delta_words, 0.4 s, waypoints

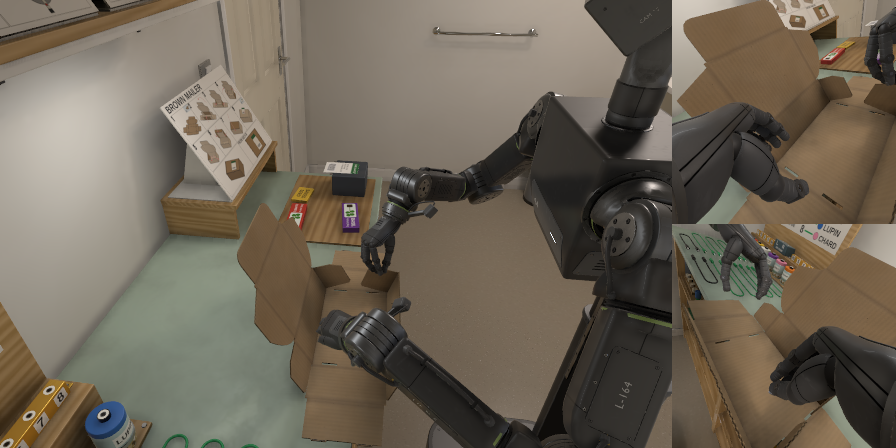R 97 626 743, 7 95 -31, -89 -8 -45, 0, tips 13 33 105, 18 44 106, 3 45 105, -10 45 102, -23 47 92. L 23 629 556, 22 89 40, 80 6 -59, 49, tips 12 -8 104, 18 -69 105, 3 -70 105, -11 -70 102, -23 -72 92. Base. Camera 1599, 0 56 83, 100 1 0

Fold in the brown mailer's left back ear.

R left 35 down 23 near 42 tipaway 9 ccw 11 tipleft 5t502524490i499486495m501492497r500497500l500498500 L left 4 up 4 near 57 tipaway 11 ccw 11 tipright 10 open 1t500500500i500500500m499500500r500501500l499500500 B500500500
